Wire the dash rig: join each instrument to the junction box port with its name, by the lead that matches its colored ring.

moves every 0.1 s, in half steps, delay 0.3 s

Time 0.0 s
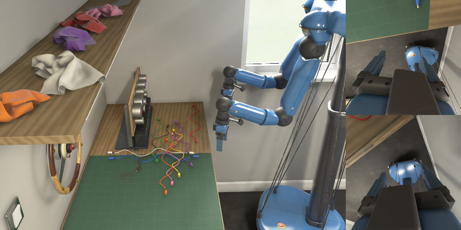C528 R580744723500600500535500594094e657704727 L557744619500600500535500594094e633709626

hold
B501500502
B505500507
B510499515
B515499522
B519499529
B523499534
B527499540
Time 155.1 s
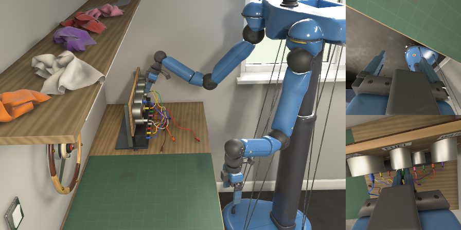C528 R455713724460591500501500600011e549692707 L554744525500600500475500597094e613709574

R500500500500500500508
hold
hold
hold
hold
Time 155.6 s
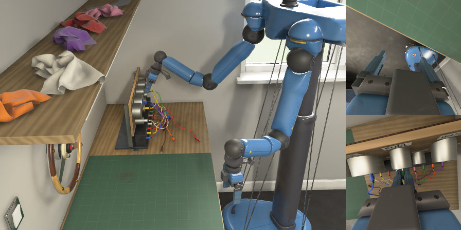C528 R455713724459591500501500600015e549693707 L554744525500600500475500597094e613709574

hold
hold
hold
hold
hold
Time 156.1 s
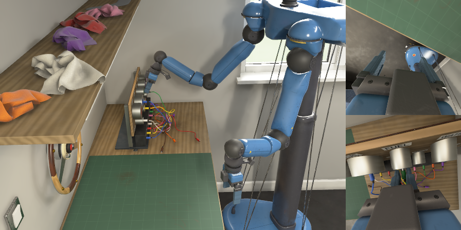C528 R455713724459591500501500600019e549693707 L554744525500600500475500597094e613709574

R504498499
R506498500
R504498501
R504496501
hold
hold
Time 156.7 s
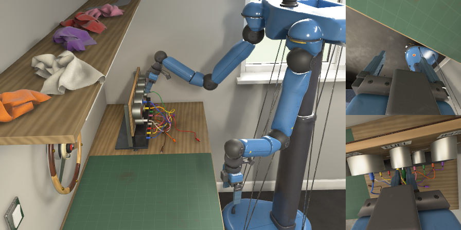C528 R456713724459591500501500600019e550693707 L554744525500600500475500597094e613709574

hold
R500500500500500500481
hold
hold
hold
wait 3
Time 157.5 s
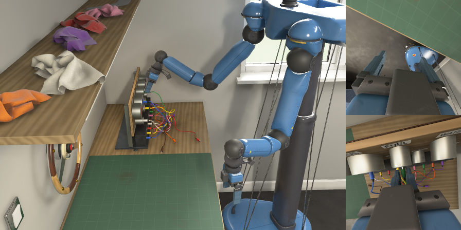C528 R456713724459591500501500600016e550693707 L554744525500600500475500597094e613709574

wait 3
R494500500
R485500500
R475498500
R467498501
R469498500
hold
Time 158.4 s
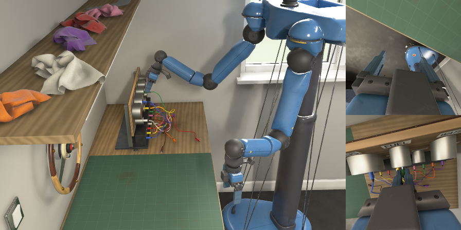C528 R456713724461592500501500600011e549692707 L555744525500600500475500597094e613709574

hold
hold
R490502501
R500502500
hold
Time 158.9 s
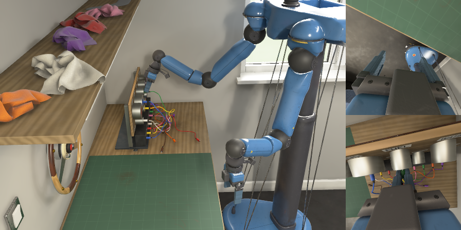C528 R455712725462593500501500600011e547690707 L555744525500600500475500597094e613709574

R499502498
hold
hold
R499502498498500501511
hold
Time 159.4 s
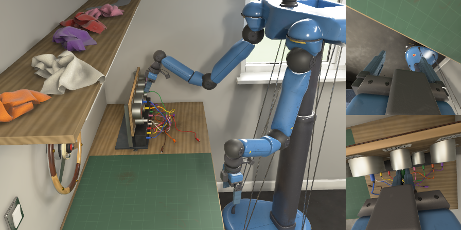C528 R455712724460592501501500600011e549692707 L554744525500600500475500597094e613709574

hold
R499502498500500500500
hold
R500500500
R502500501
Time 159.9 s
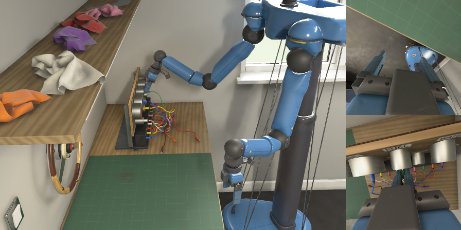C528 R455712724459591500501500600011e549692707 L554744525500600500475500597094e613709574

R507502502
R511504501
R516506500
R523506500
R525508500
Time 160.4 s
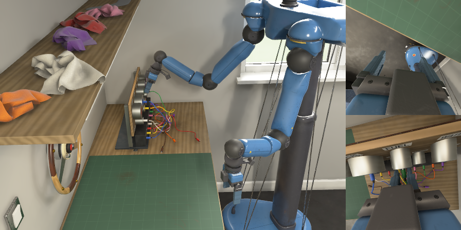C528 R455713724459591500501500600022e550693707 L554744525500600500475500597094e613709574

R520508499
R515506500
R511504501
hold
hold
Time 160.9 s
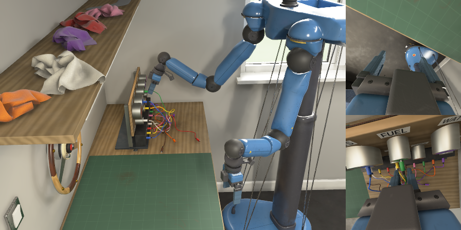C528 R461715724459591500501500600022e554696706 L554744525500600500475500597094e613709574

hold
R500498500
R500496500
hold
hold
hold
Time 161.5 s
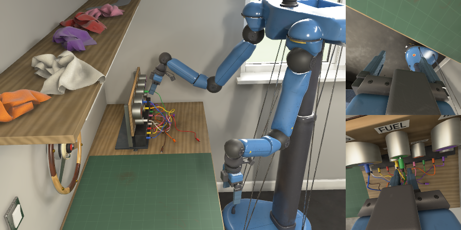C528 R462716724459591500501500600022e555697706 L554744525500600500475500597094e613709574

R500500500500500500478
hold
hold
hold
hold
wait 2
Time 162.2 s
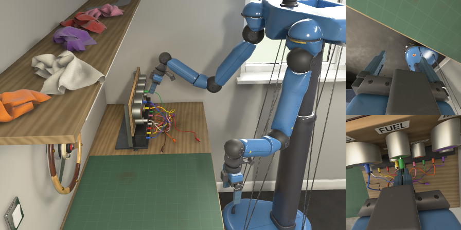C528 R462715724459591500501500600007e555697706 L554744525500600500475500597094e613709574

hold
R498496501
R494496500
R487496499
R480496501
R469496502
R463496502
R463500500
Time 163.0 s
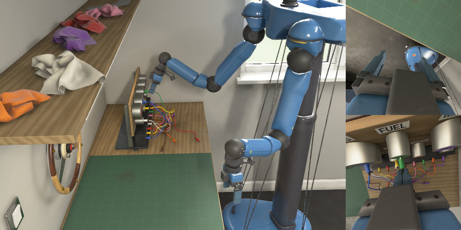C528 R462715724461592500501500600006e554696706 L555744525500600500475500597094e613709574

R457500501
hold
hold
hold
R484500502
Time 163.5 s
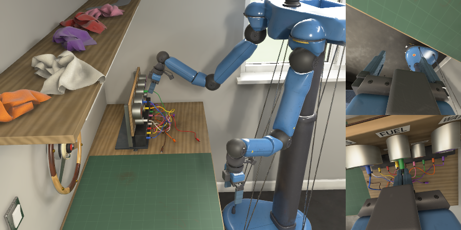C528 R461715724463593500501500600006e551694707 L556743525499600500475500597094e613709574

R502500501
R506500498
hold
hold
hold
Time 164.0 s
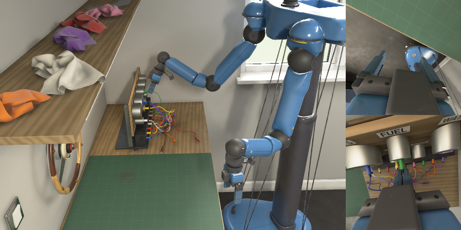C528 R461715724461592500501500600006e553696706 L555744525500600500475500597094e613709574

R502498499 B500500500
hold
hold
hold
R502498499500500500521
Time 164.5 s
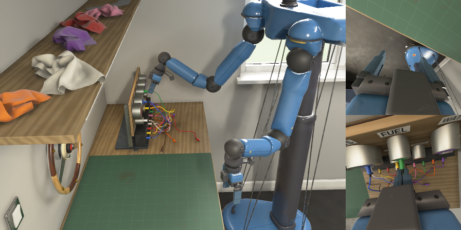C528 R461715724459591500501500600006e554696706 L554744525500600500475500597094e613709574

hold
hold
hold
hold
hold
hold
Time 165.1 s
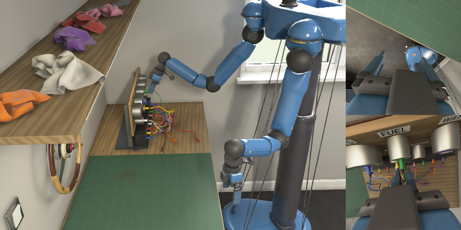C528 R461715724460591500501500600023e554696706 L554744525500600500475500597094e613709574

R513490501
R529478501501498502500
R551470499502490508500
R570470500504480514500
R587474502508468521500
R600480502512460528500
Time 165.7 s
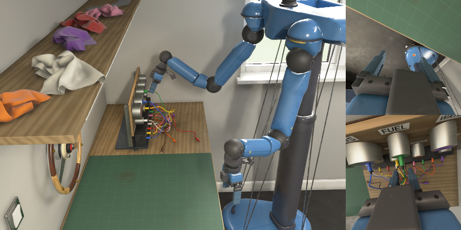C528 R464712724459591500500500600027e556697706 L554744525500600500475500597094e613709574

R606486501515456527500
R609492496516456521500
R599508474515452510500
R581528445515448502500
R544548424514444496500
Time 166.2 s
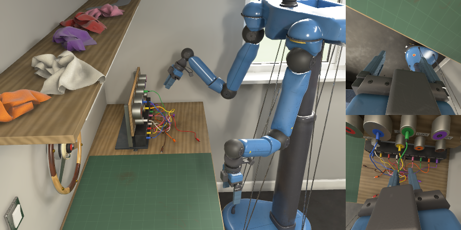C528 R488706724442581493471488595027e580708704 L554744525500600500475500597094e613709574

R507562411510442491500
R486570409509440487500
R478568411510440485500
R477570415510438483500
R479574421507438481500
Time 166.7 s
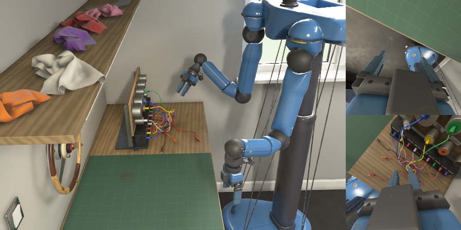C528 R505715708449582475429476566027e596711697 L554744525500600500475500597094e613709574

R480580433507438481500
R484588446507440481500
R485592460504442482500
R484592471502442485500
R487580481501452489500
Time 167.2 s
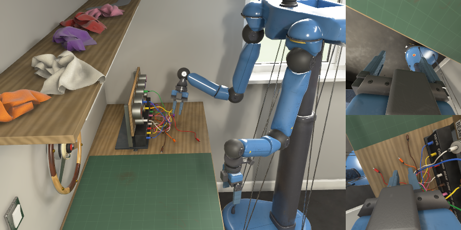C528 R499736686483591461402487512027e583709697 L554744525500600500475500597094e613709574

R492564486500466494500
R496544493501480498500
R499526496502492501500
R501512498501498502500
hold
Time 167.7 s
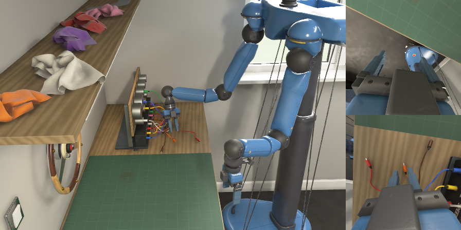C528 R495759678514592463406500465027e567704695 L554744525500600500475500597094e613709574

hold
hold
hold
hold
hold
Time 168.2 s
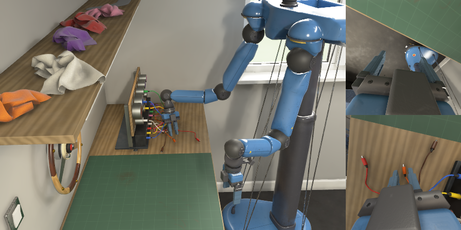C528 R495763677515592464408500461027e566704695 L554744525500600500475500597094e613709574

R498498501
hold
hold
hold
R500516500
R500534500500502500500
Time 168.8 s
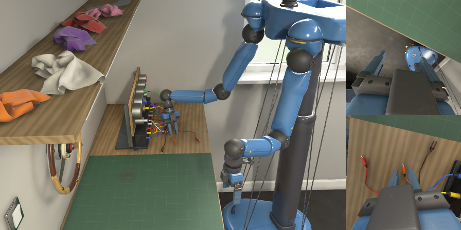C528 R495763677515592464408500461027e566703695 L554744525500600500475500597094e613709574

R500540500
R501536502
R501524502
R498510501
R498504501
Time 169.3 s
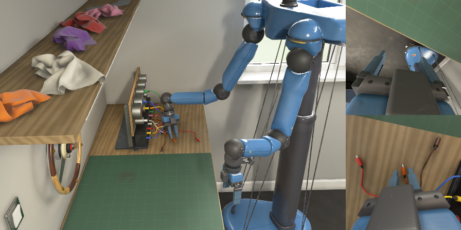C528 R495769677515592464408500462027e565703695 L554744525500600500475500597094e613709574

hold
R502500499
hold
R500498500500500500473
R500498500
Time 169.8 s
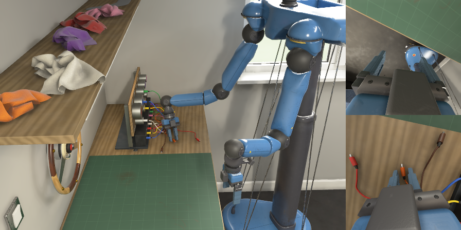C528 R495773678515592464408500462027e564703695 L554744525500600500475500597094e613709574

hold
hold
hold
hold
hold
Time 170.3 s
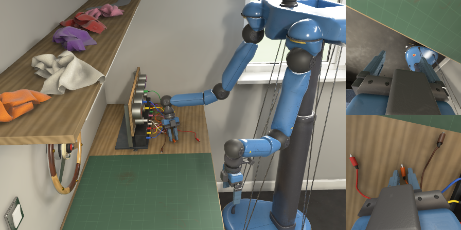C528 R495772677515592464408500462019e565703695 L554744525500600500475500597094e613709574

hold
R502480501500502500500
R502458501500506500500
R504438501500518500500
R509420504500532500500
R517406516498544501500
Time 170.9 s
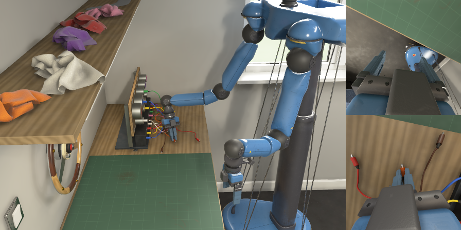C528 R495771677514592464407500462010e565703695 L554744525500600500475500597094e613709574

R525400531499552502500
R534410551498556507500
R539426570498558507500
R534442588497558505500
R521454602499558502500
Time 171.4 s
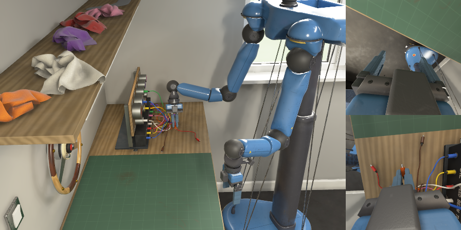C528 R498748681500592461400498495010e577708696 L554744525500600500475500597094e613709574

R505468611498558499500
R490478617498558499500
R478486618499558496500
R471490615498558492500
R455496609498558492500
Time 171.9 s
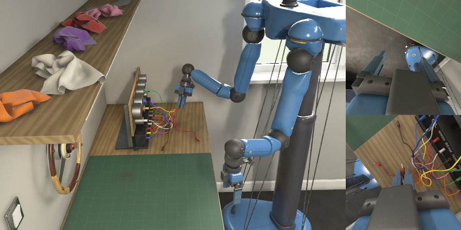C528 R505733706476591466413494548010e588710699 L554744525500600500475500597094e613709574

R435502596498558494500
R410512565499558498500
R394520537502558499500
R390524513502556499500
R395524501502550501500
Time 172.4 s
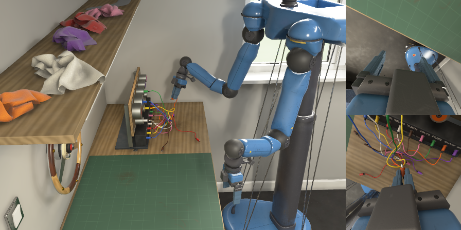C528 R494731736466592480451500587010e578706709 L554744525500600500475500597094e613709574

R412518497501536502500
R433512497501520502500
R454506500501508502500
R473502499
R489500499
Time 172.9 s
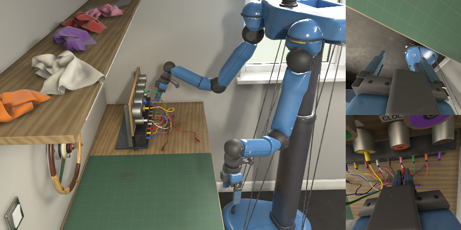C528 R469736741462592497494500600010e561699711 L554744525500600500475500597094e613709574

R498500499
hold
hold
R494498500
R487498499
R485498500
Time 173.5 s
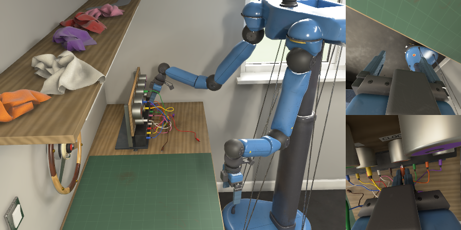C528 R460738741461592500500500600010e556696712 L554744525500600500475500597094e613709574

R485500500
hold
hold
hold
R487498499
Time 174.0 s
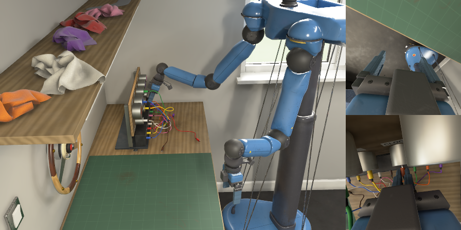C528 R457738741461592500500500600010e554695712 L554744525500600500475500597094e613709574

R479498499
R471498499
R465500501
R471498500501500504500
hold
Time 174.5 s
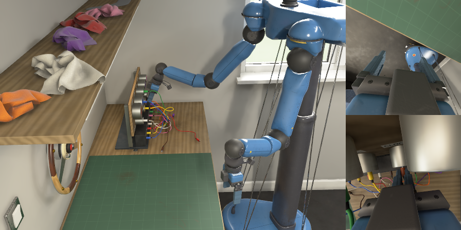C528 R456738741462593500500500600010e552693713 L555744525500600500475500597094e613709574

hold
R490500501
R504500501
R506500498
hold
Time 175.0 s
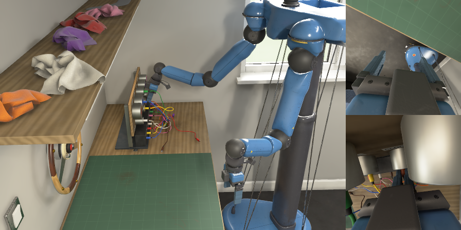C528 R455738741464593500501500600011e550692713 L555744525500600500475500597094e613709574

hold
hold
R502498499500500500500 B500500500
hold
hold
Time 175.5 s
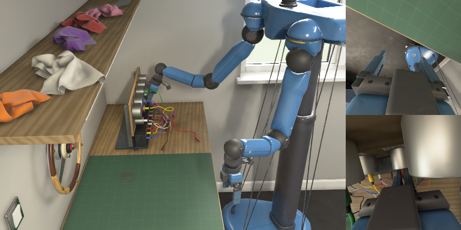C528 R455738741461592501501500600010e553694712 L554744525500600500475500597094e613709574

hold
R502498499500500500516
hold
hold
hold
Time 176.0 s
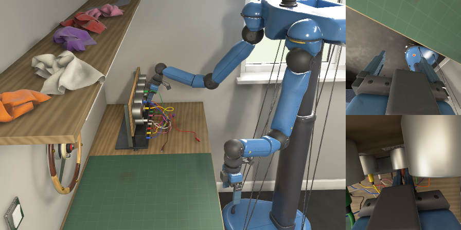C528 R455738741461592501501500600010e553694712 L554744525500600500475500597094e613709574

hold
R513490501
R529478501
R548472500499514496500
R562472498498534492500
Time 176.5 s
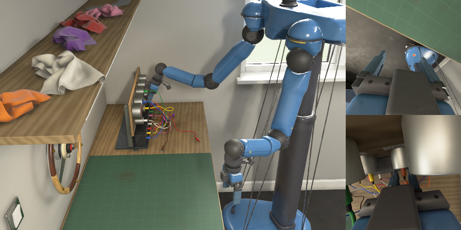C528 R456737740461592501501500600026e553694712 L554744525500600500475500597094e613709574

R569476496497550490500
R574482497497562488500
R576486498494566487500
R576490498493568487500
R576494498492568492500
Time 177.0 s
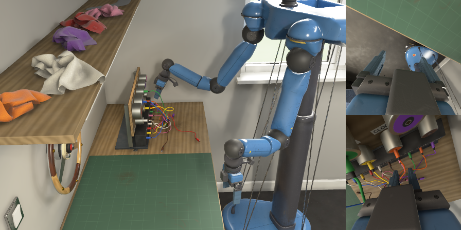C528 R471730740467594510529500596026e561700709 L554744525500600500475500597094e613709574

R578496498491568498500
R569510494489568499500
R556530491486568495500
R520548490484566494500
R481560491483566492500
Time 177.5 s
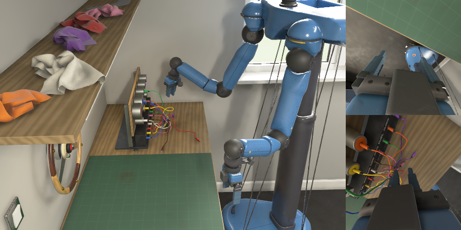C528 R490728740482597518577503564026e570704705 L554744525500600500475500597094e613709574

R464566491483566490500
R465568493481564493500
R472566495483564498500
R479564497486562504500
R485558498491554505500
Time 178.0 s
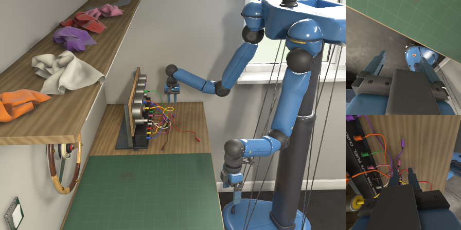C528 R492744737499600508600501498026e567703706 L554744525500600500475500597094e613709574

R491548498493542504500
R492534500495528503500
R494524502497514503500
R496514501499506502500
hold
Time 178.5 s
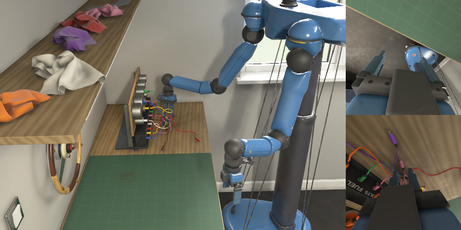C528 R488759736500600498588499453026e562701709 L554744525500600500475500597094e613709574

hold
R498506501498482501491
R496514501497468503500
R496520501497468503500
R498526501496476501500
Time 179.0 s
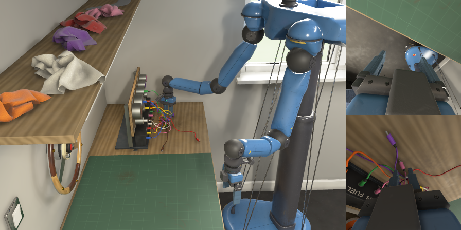C528 R487762736498600496585500448026e562700709 L554744525500600500475500597094e613709574

R498530501498488501500
R500530500
R500522500
R500510500
hold
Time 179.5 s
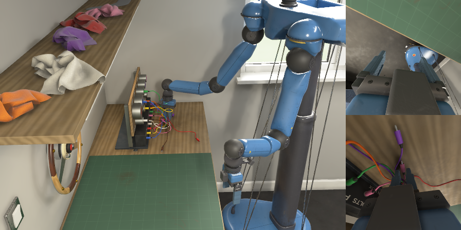C528 R486769737498600493595500468017e561699711 L554744525500600500475500597094e613709574

hold
hold
R500500500500500500482
hold
hold
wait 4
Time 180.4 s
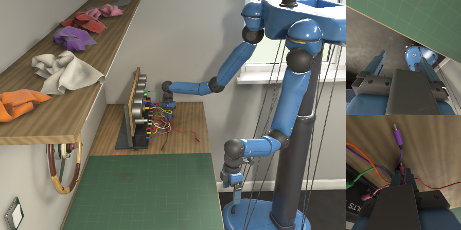C528 R486772737498600493595500467017e560699711 L554744525500600500475500597094e613709574

hold
R503488505
R507474511500498500500
R512464524502494499500
R518460537504490499500
R525464547503484497500
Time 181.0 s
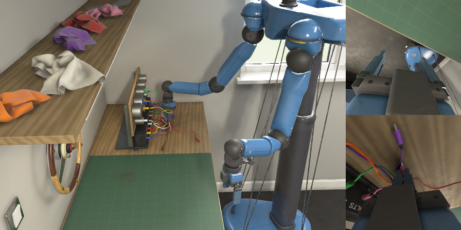C528 R486771737497600493595500467011e561699711 L554744525500600500475500597094e613709574

R527468555505480497500
R526468559508480498500
R526468559508480498500
R526466557508478498500
R521464556508478500500
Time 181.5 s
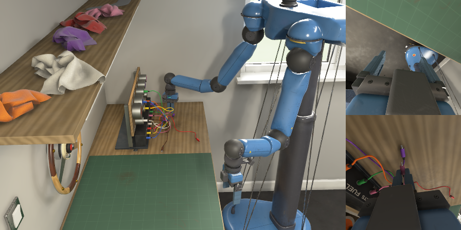C528 R491761748499600497598500479011e563700714 L554744525500600500475500597094e613709574

R520466551508480500500
R517468547508482500500
R512474536506488498500
R509482527502494499500
R506490513
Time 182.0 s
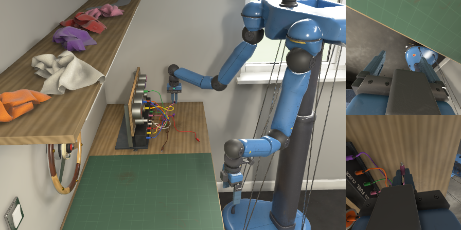C528 R498751763500600504600500499011e565700718 L554744525500600500475500597094e613709574

hold
R500500500502500499500
hold
hold
R490484503
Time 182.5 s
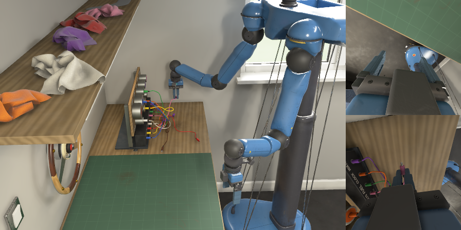C528 R500747769500600506600500506011e565699720 L554744525500600500475500597094e613709574

R479466506500494500500
R473454507502478501500
R469450508507460502500
R465444507509446502500
R461440508509438504500
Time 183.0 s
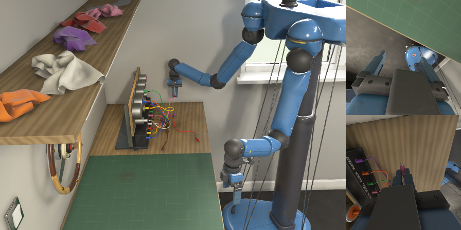C528 R498744770500600507600500507011e563697721 L554744525500600500475500597094e613709574

R461438510510436506500
R462438512510436506500
R462440512508436506500
R460440513506434509500
R458442513506434509500
